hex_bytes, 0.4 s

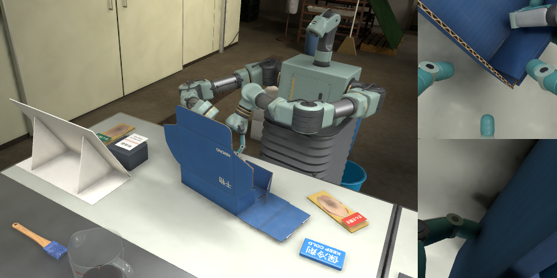R -12 785 1131, -10 99 -10, 73 0 -68, 10, tips 0 -16 132, 0 6 132, -15 8 129. L 88 734 1226, -42 88 -24, -75 -48 -46, 85, tips 0 54 146, 42 -24 147, -42 -24 146. Base. Camera 803, 2 49 87, 100 -4 0

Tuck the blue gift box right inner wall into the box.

800800800800800800F548008008008008008008008008008017FB8058008008008338007C67FE800800800800800800800800800
